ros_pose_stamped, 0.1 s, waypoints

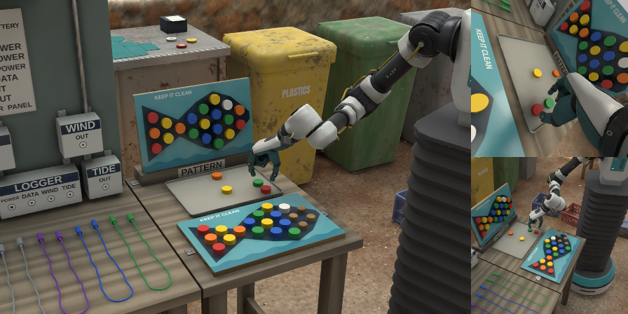R 330 -494 60, -2 -6 -100, 36 -93 5, 27, tips 15 18 125, 15 77 126, 7 43 74, -10 40 66, -21 39 60. Base. Camera 1484 490 850, -65 -62 -44, -69 72 1
pose: {position: {x: 0.3302, y: -0.4935, z: 0.0605}, orientation: {x: 0.983, y: 0.181, z: -0.016, w: 0.029}}
gripper: {position: 0.0274}
thumb: {thumb_x: 0.0150, thumb_y: 0.0177, thumb_z: 0.1246}
index: {index_x: 0.0151, index_y: 0.0768, index_z: 0.1257}
middle: {middle_x: 0.0066, middle_y: 0.0433, middle_z: 0.0738}
ring: {ring_x: -0.0098, ring_y: 0.0399, ring_z: 0.0658}
little: {little_x: -0.0214, little_y: 0.0390, little_z: 0.0597}
base: {forward: 0.0000, left: 0.0000, turn_left: 0.000}

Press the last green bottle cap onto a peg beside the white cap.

pose: {position: {x: 0.3121, y: -0.5232, z: 0.0520}, orientation: {x: 0.977, y: 0.211, z: -0.028, w: 0.012}}
gripper: {position: 0.0268}
thumb: {thumb_x: 0.0156, thumb_y: 0.0175, thumb_z: 0.1243}
middle: {middle_x: 0.0066, middle_y: 0.0433, middle_z: 0.0739}
ring: {ring_x: -0.0099, ring_y: 0.0399, ring_z: 0.0659}
little: {little_x: -0.0208, little_y: 0.0395, little_z: 0.0590}
base: {forward: 0.0005, left: 0.0002, turn_left: 0.000}
